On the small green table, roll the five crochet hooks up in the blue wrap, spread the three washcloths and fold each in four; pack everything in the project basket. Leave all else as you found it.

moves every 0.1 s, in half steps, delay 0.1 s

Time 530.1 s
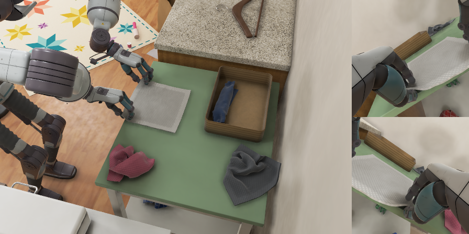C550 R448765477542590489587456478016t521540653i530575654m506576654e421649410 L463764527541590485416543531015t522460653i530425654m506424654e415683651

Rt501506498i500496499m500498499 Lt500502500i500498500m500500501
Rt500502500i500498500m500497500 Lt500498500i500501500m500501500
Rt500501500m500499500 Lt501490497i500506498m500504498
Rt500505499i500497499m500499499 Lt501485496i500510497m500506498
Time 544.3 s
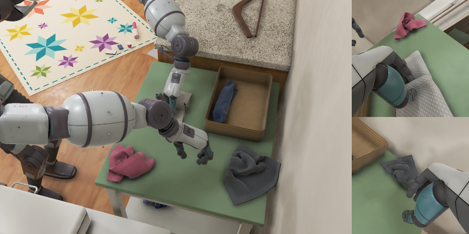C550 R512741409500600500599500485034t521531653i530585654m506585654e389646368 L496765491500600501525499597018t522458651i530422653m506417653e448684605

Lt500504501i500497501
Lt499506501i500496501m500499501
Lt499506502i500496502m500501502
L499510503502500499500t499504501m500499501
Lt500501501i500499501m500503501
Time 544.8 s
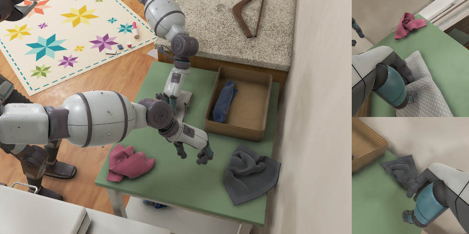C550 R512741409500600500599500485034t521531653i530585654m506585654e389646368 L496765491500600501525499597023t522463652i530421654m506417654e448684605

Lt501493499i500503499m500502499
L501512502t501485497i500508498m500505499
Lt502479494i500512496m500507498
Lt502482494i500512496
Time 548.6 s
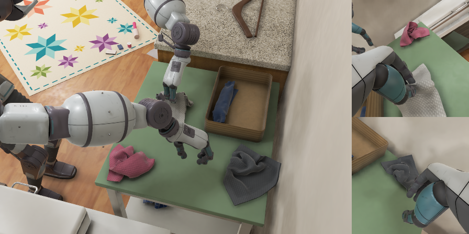C550 R513741409499600500599501485034t521531653i530585654m506585654e389646368 L496750491500600502526498597003t522452651i529429653m506427653e448677607

Lm500506498
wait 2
L500496500
L500492500500498500500
L503482501
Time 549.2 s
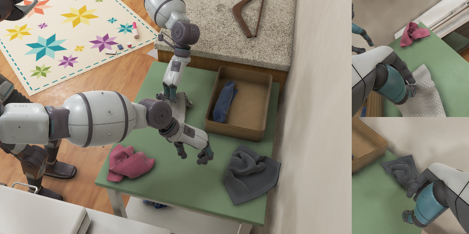C550 R513741409499600500599501485034t521531653i530585654m506585654e389646368 L496750491500600502526498597003t522452652i529429653m506427653e448676607

L503476501500496500500
L502468499500494500500e498478508
L500466500499494498500e498476508
L502464499499496498500e498478505
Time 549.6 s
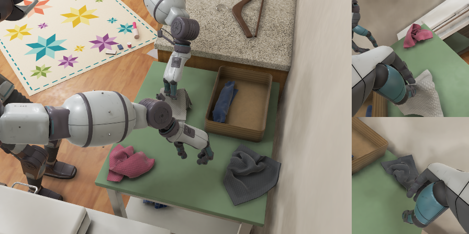C550 R513741409499600500599501485034t521531653i530585654m506585654e389646368 L497744491500600502523498597003t522452652i529429653m506427653e448674608

L502466499500494500500
L504474500500488500500
L508482502500480500500
L510490502498474501500
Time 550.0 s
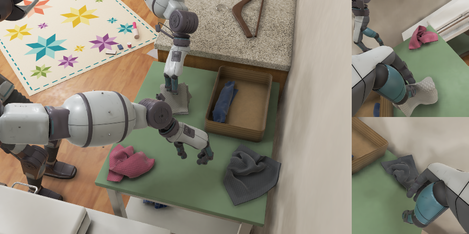C550 R513741409499600500599501485034t521531653i530585654m506585654e389646368 L497738491501600502516498599003t522452652i529429653m506427653e447670609

L510494502498470501500i500514495
L511498503500468500500e492476515
L510496502499468498500t503479492m501507497
L509496500499468498500
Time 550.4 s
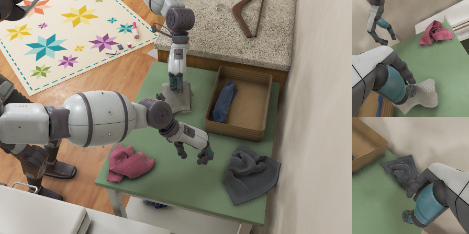C550 R513741409499600500599501485034t521531653i530585654m506585654e389646368 L499737491499600502496498600003t521452652i529430653m506427653e446666612

L510498502499468498500
L513496502499470498500
L513498502500470500500e496474505
L512496501500468500500e496472502
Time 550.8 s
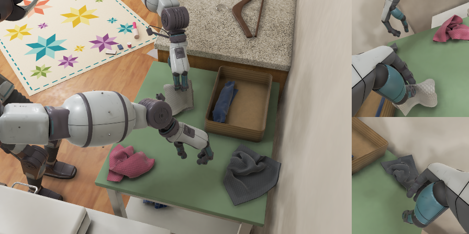C550 R513741409499600500599501485034t521531653i530585654m506585654e389646368 L501736491500600501473499596003t521452652i530430653m506427653e444662614

L510498502499468498500e496474502
L510498502499468498500e496476502
L511498503500468500500e500480496
L513494502500470500500e498478496
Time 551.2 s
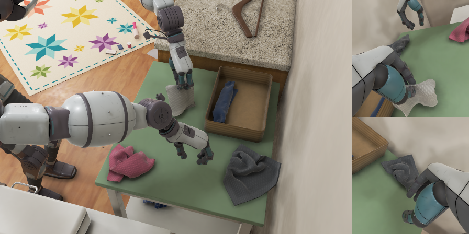C550 R513741409499600500599501485034t521531653i530585654m506585654e389646368 L504735492499600500449499586003t520452652i530431653m506427653e444657615

L512498501501470497500e502484495
L512496501501468497500e502488495
L510500502500468500500e502490492
L512498501500468500500
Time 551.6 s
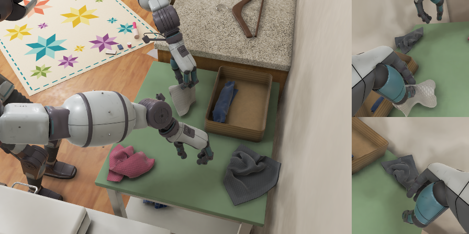C550 R513741409499600500599501485034t521531653i530585654m506585654e389646368 L507735492500600500430500572003t519452652i530431653m506427653e444653613

L510498502502468499500
L512496501501470497500
L512498501499470498500
L510498502500468500500
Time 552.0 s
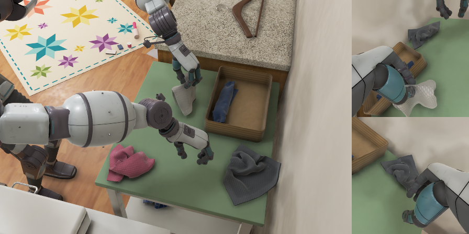C550 R513741409499600500599501485034t521531653i530585654m506585654e389646368 L509734492500600500416500554003t519452652i530431653m506427653e445652611

L510498502502468499500e507492483
L510498502502472499500e508492480
L509498500502476499500e507494483
L507498501502482499500e506498486
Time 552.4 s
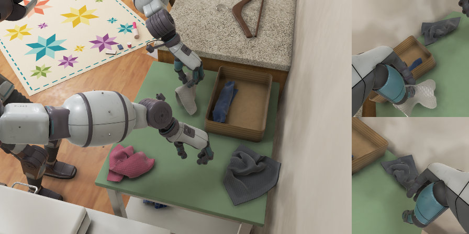C550 R513741409499600500599501485034t521531653i530585654m506585654e389646368 L511734493500600500406500534003t519452652i530431653m506427653e446651608

L504498500500490500500
L500502500500496500500
hold
hold
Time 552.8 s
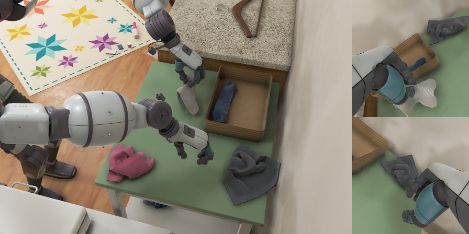C550 R513741409499600500599501485034t521531653i530585654m506585654e389646368 L512734493500600499404500528003t518452652i530431653m506427653e447651606

hold
hold
hold
hold
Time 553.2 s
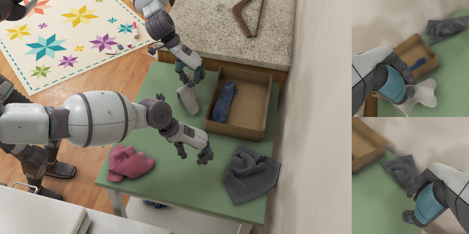C550 R513741409499600500599501485034t521531653i530585654m506585654e389646368 L512734493500600500404500528003t518452652i530431653m506427653e447651606

hold
hold
hold
hold
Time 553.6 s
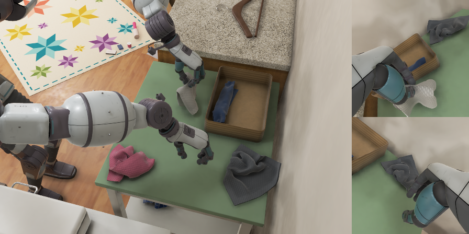C550 R513741409499600500599501485034t521531653i530585654m506585654e389646368 L512734493500600500404500528003t518452652i530431653m506427653e447651606

hold
L500504500
L500508500
L498516501
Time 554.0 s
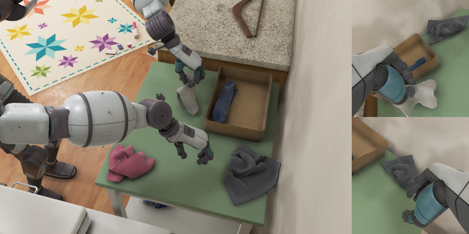C550 R513741409499600500599501485034t521531653i530585654m506585654e389646368 L512734493500600500404500528003t518452652i530431653m506427653e447652606

L496524500
L488528502501500497500e501506502
L480528504499500494500
L472520506498500492500
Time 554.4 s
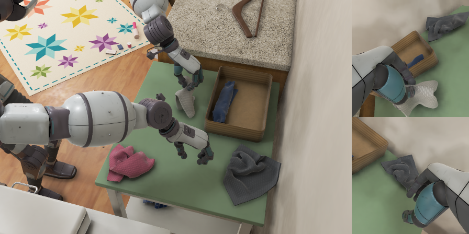C550 R513742409499600500599501485034t521531653i530585654m506585654e389646368 L510739493501600500404501528003t518452652i530431653m506427653e447653606

L468516508497500490500
L466512509497500490500
L464516510497500490500
L464516508497500490500e492514520
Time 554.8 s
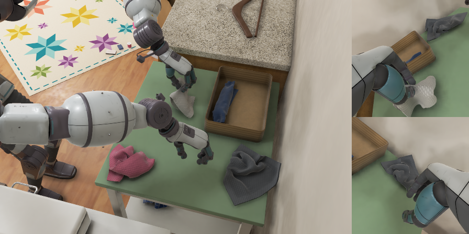C550 R513741409500600500599501485034t521531653i530585654m506585654e389646368 L504743495508600498404509528002t518452652i530431653m506427654e446657610

L465516507497500490500e492512520
L466516509497500490500e493514513
L466520509497500490500
L468522508497500490500
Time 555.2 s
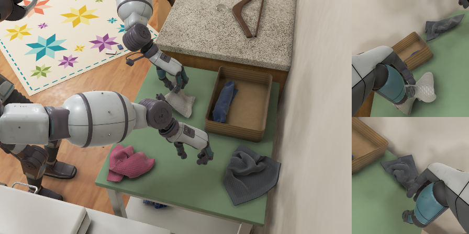C550 R513741409500600500599500485034t521531653i530585654m506585654e389646368 L497746496516599496405517528002t519452652i530431653m506427654e444660614

L469528510498500492500
L470522507497500490500
L467522506497500490500
L468522508497500490500e497522506
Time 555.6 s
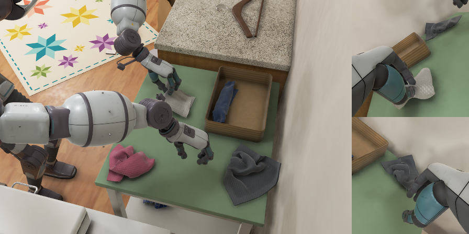C550 R513741409499600500599501485034t521531653i530585654m506585654e389645368 L490751498523597494407524528002t519452652i530431653m506427654e443665618

L470522507497500490500
L470522507497500490500
L470522507497500490500i500513495
L468524508497500490500
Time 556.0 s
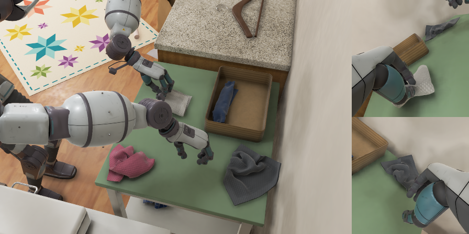C550 R513741409500600500599500485034t521531653i530585654m506585654e389646368 L484755499530595491409531527002t519452652i530431653m506427654e442670620

L468524508497498490500e497526504
L472522508497500490500e497522499
L478518505497500490500
L484514504499500494500
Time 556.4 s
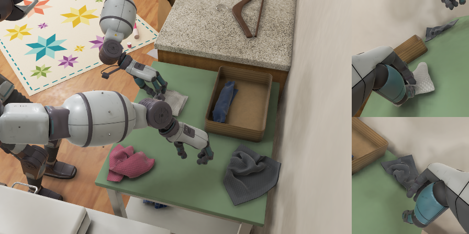C550 R513741409500600500599501485034t521531653i530585654m506585654e389646368 L479759501536593490411537526002t519452652i531431654m506427654e441676621

L490508503500500496500
L496502500
L498502501
Lt505479492
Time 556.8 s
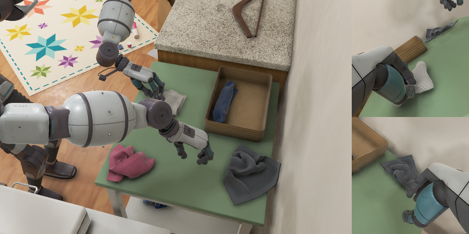C550 R513741409499600500599501485034t521531653i530585654m506585654e389646368 L476761501539591489412541526002t519452652i531431654m506427654e440679621

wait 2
L496498500
L490496503501500502500
L482490505500500504500
L473486505502500508500
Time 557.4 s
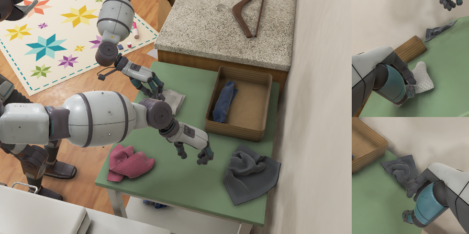C550 R513741409499600500599501485034t521531653i530585654m506585654e389646368 L475760502538592489412540526002t519452652i531431654m506427654e440679622

L465482507503500510500e498480508
L462480509503500510500e497480506
L462480509503500510500e496480509
L462480509503500510500e496482509
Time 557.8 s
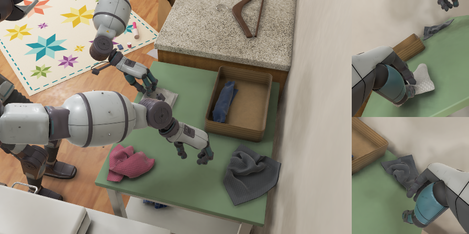C550 R513741409499600500599501485034t521531653i530585654m506585654e389646368 L469757503533594490410535526002t519452652i531431654m506427654e439676624

L462478509503500510500e496480509
L460480510503500510500e496480509
L462478509503500510500t505478492
L464476508504500512500
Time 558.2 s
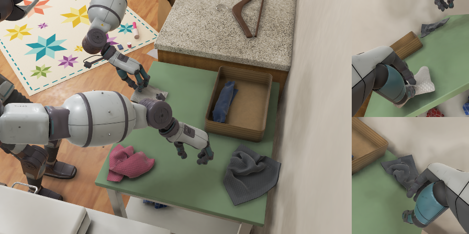C550 R513741409499600500599501485034t521531653i530585654m506585654e389646368 L459752505526596492408527527002t519452652i531431654m506427653e438672626

L464476508504500512500
L464476508504500512500m500508497
L465478507503500510500i499514494
L478484505502500508500
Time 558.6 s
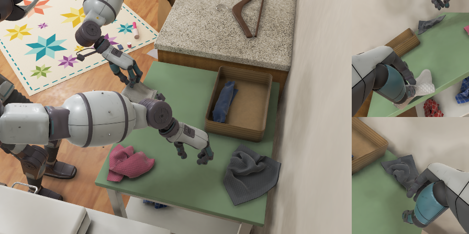C550 R513741409499600500599501485034t521531653i530585654m506585654e389646368 L451747507518598494406519528002t519452652i531431654m506427654e437669627

Le499490498
hold
hold
hold
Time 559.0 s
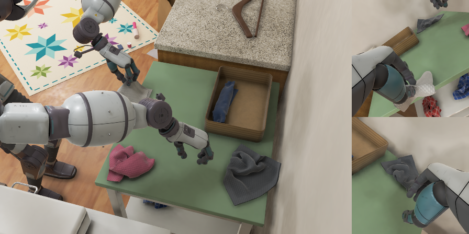C550 R513741409499600500599501485034t521531653i530585654m506585654e389645368 L449746508516599495405517528002t519452652i531431653m506427654e437667628

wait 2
L498498501501500502500
L496496502502500504500
L495492503503500510500
L492488502506500515500
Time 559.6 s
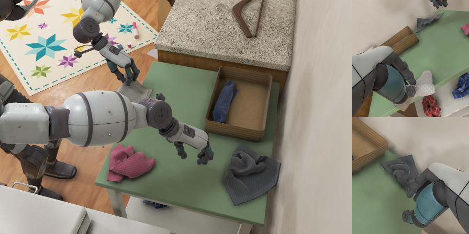C550 R513741409499600500599501485034t521531653i530585654m506585654e389646368 L448746508514599496405515528002t519452652i531431653m506427654e436666628

L488484504506498520500
L487484505507498521500e499466503
L487484505507500521500
L484486504507500521500
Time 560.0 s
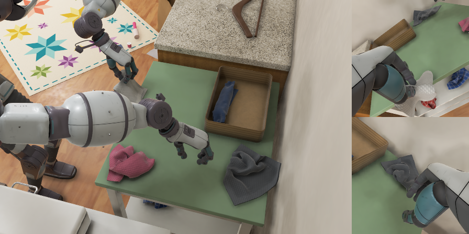C550 R513741409499600500599501485034t521531653i530585654m506585654e389646368 L446743509504600499404504528002t519452652i531431653m506428654e436661628

L481488508506500524500
L480492509506500524500
L481500508506500520500
L483512507507500517500
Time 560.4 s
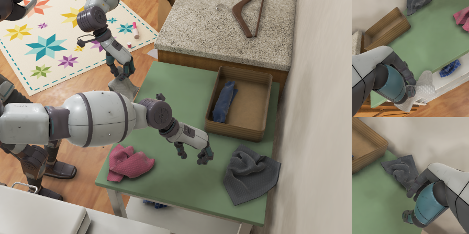C550 R513741409499600500599501485034t521531653i530585654m506585654e389646368 L441741510487599503405487527002t519452652i531432653m506428654e435657629

L490524503504500512500
L498532501502500508500e505512493
L509530500e505506493
L519524497501500502500
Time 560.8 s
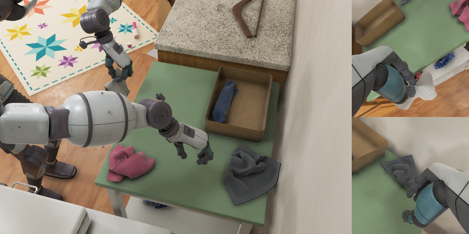C550 R513741409499600500599501485034t521531653i530585654m506585654e389646368 L438745511476597507407475527002t520452652i531432653m506428653e436659628

L528514492501500502500
L534506491
L536504490
L534504491
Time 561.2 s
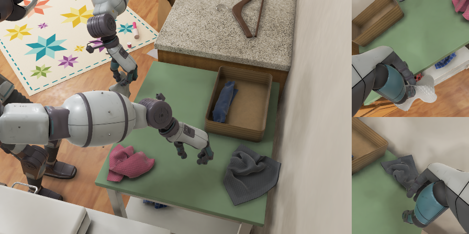C550 R513741409500600500599501485034t521531653i530585654m506585654e389646368 L443749510475596508407474527002t520452652i531432653m506428653e437660626

L535504493500500500500
L536502492e505496493
L536504492e506494490
L536504492498500501500
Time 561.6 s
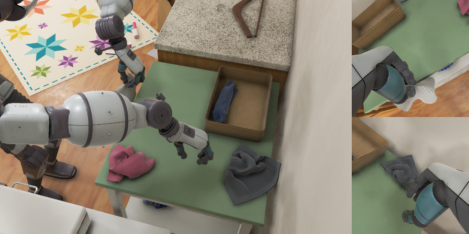C550 R513741409499600500599501485034t521531653i530585654m506585654e389646368 L451749509474596508407473527002t520452652i531432653m506428653e439660624

L534508491499500503500
L534510491502500504500
L534514491503500505500
L532516492501500506500i499513495
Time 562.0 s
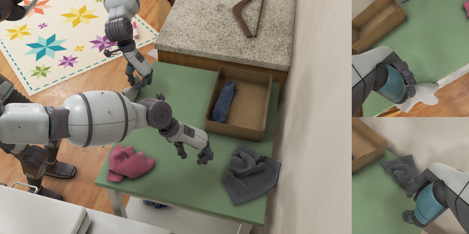C550 R513741409499600500599501485034t521531653i530585654m506585654e389646368 L457751507473596508408472527002t520452652i531432653m506428653e440660621

L532516492500500504500e509502486
L533516494500500504500
L535514493503498505500t504477491
L534514491503500505500
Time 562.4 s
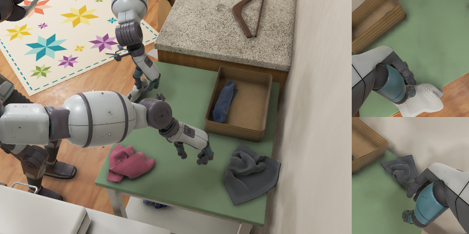C550 R513741409499600500599501485034t521531653i530585654m506585654e389646368 L465754505468594509409467527002t520453652i531432653m506428653e442661618

L534516491501500506500
L534518491502500508500
L535516493502500508500e512504476
L535514493503500510500e513502473
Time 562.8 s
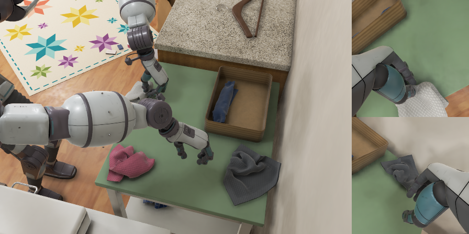C550 R513741409499600500599501485034t521531653i530585654m506585654e389646368 L472758503463592511411461526002t520453652i531432653m506428653e445664613

L530512493503500510500e511502474
L526512493502500508500e509508479
L520508494502500504500
L511508499502500504500
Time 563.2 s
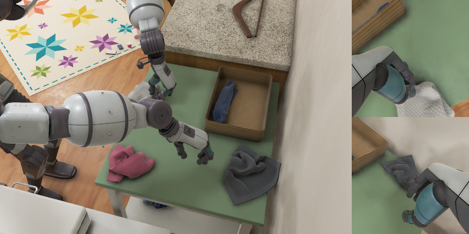C550 R513741409500600500599500485034t521531653i530585654m506585654e389645368 L478760502457589512414455525002t520453652i531432653m506429653e447664608

hold
hold
hold
hold
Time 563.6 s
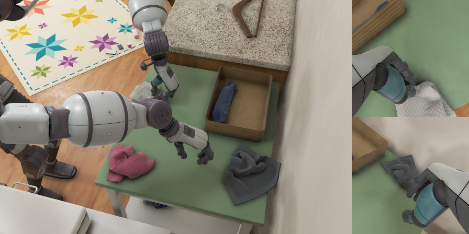C550 R513741409499600500599501485034t521531653i530585654m506585654e389646368 L480761502455588513415453525002t520453652i531432653m506429653e448665607

L500502500500496500500
L499502503501490502500
L496502505501486502500
L496502505501484502500
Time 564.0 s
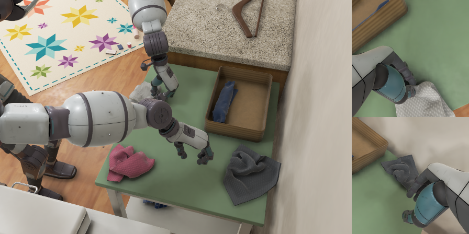C550 R513741409499600500599501485034t521531653i530585654m506585654e389646368 L480761502454588512415453522002t520453652i531432653m506429653e448665607

L493504504501482502500
L493504504500480504500
L494504506500480504500
L494504506501480502500e499496503
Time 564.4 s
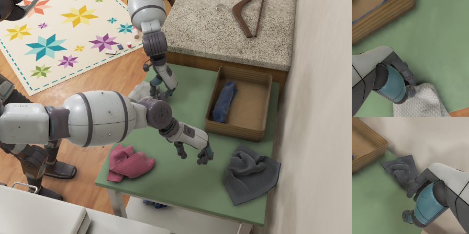C550 R513741409499600500599501485034t521531653i530585654m506585654e389646368 L478762502452587506413451511002t519453652i531432653m506429653e448666608

L493504504501484502500
L494502501501488502500
hold
L498502501500498500500
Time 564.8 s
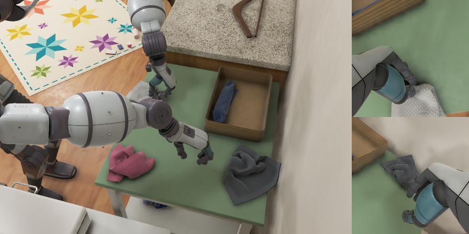C550 R513741409499600500599501485034t521531653i530585654m506585654e389646368 L477762503450587501413450501002t519453652i531432653m506429653e447666608

hold
L500500500
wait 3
L502500499t505479492i498511496m500506498
L502498499500498500500t504490497i499504499m500503500
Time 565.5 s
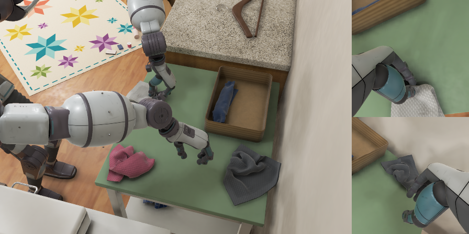C550 R513741409499600500599501485034t521531653i530585654m506585654e389646368 L477762503450587500413450499002t519453652i531432653m506429653e447666608

L504498498t503502500i499496501m500498501
L504496500t502504501i500495501
L506496499t502508501i500491501m500495501
L507496501t501505501i500495501m500498501
